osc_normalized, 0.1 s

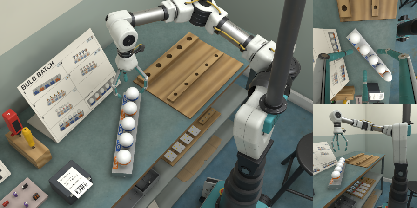R 541 83 212, 0 0 -100, -78 62 0, 87, tips 0 -50 200, 44 25 199, -43 25 199. Base. Camera -160 900 1488, 35 -50 -79, -82 -57 0

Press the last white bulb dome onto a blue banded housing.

done
